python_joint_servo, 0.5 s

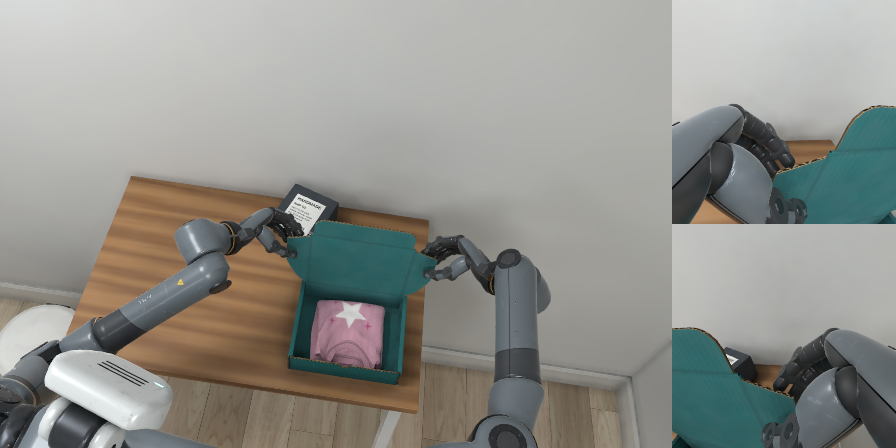R joints 55 75 -56 68 144 -52 -7, 664 -334 201, -10 76 -64, 99 13 0, 31, tips 17 23 123, 26 70 124, 6 71 125, -15 71 121. L joints 31 19 -34 105 24 -58 78, 629 -55 201, 9 -76 -64, -99 -13 1, 31, tips 17 -23 124, 26 -71 125, 6 -71 125, -15 -71 121. Torso joints 636. Base. Camera -112 -246 1323, 58 9 -81, 25 -97 8
right.servo_j([0.967, 1.306, -0.984, 1.193, 2.509, -0.909, -0.130])
right.gripper.move(0.031)
right.move_thumb(0.017, 0.023, 0.123)
right.move_index(0.026, 0.070, 0.124)
right.move_middle(0.006, 0.071, 0.125)
right.move_ring(-0.015, 0.071, 0.121)
left.servo_j([0.543, 0.337, -0.592, 1.837, 0.415, -1.013, 1.360])
left.gripper.move(0.031)
left.move_thumb(0.017, -0.023, 0.124)
left.move_index(0.026, -0.071, 0.125)
left.move_middle(0.006, -0.071, 0.125)
left.move_ring(-0.015, -0.071, 0.121)
torso.move(0.636)
base.move(0.000, 0.000, 0.000)

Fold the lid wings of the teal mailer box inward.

right.servo_j([0.957, 1.304, -0.986, 1.209, 2.507, -0.890, -0.130])
right.gripper.move(0.030)
right.move_thumb(0.017, 0.024, 0.123)
right.move_index(0.026, 0.070, 0.125)
right.move_middle(0.006, 0.069, 0.125)
right.move_ring(-0.015, 0.070, 0.121)
left.servo_j([0.543, 0.323, -0.603, 1.816, 0.399, -0.998, 1.363])
left.gripper.move(0.030)
left.move_thumb(0.017, -0.024, 0.124)
left.move_index(0.026, -0.069, 0.125)
left.move_middle(0.006, -0.069, 0.125)
left.move_ring(-0.015, -0.070, 0.121)
